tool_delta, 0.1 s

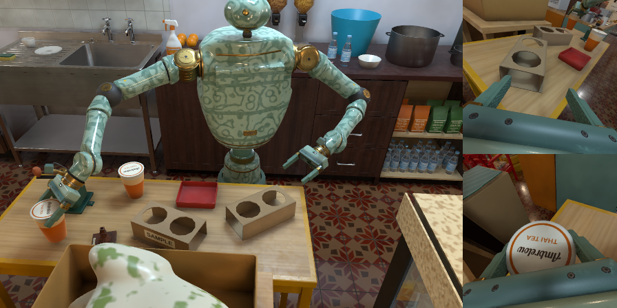R -593 794 816, -62 58 -53, -65 -1 76, 93. L 244 831 1078, -79 36 -50, -54 -1 84, 98. Base. Camera 936, 0 57 82, 100 0 0

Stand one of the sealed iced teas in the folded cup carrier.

R505475446509500494494 L500500499500500500500 B500500500
